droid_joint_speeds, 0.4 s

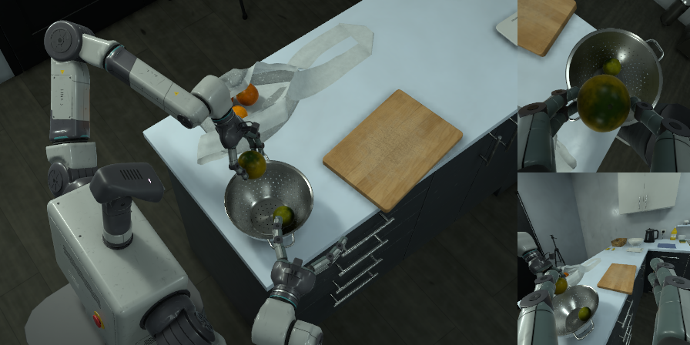R joints 33 41 42 141 -94 81 -81, 422 -268 374, 84 54 -7, 54 -84 -6, 126, tips 0 -75 146, 12 74 147, -12 74 147. L joints -28 133 66 129 126 -53 105, 485 51 197, 13 -47 -87, -85 -51 15, 67, tips 0 44 145, 12 -40 146, -12 -41 146. Torso joints 178. Camera -11 -750 1722, 28 43 -86, 80 -59 -4

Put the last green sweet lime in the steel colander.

[0.00, 0.00, -0.01, 0.00, 0.00, 0.00, 0.00, 0.00, 0.000, 0.000, 0.000, 0.000, 0.000, 0.000, 0.000, 0.000, 0.000, 0.15, 0.33, 0.05, 0.24, -0.29, 0.22, 0.84, 0.59, 0.000, 0.000, 0.000, 0.000, 0.000, 0.000, 0.000, 0.000, 0.000, 0.000]
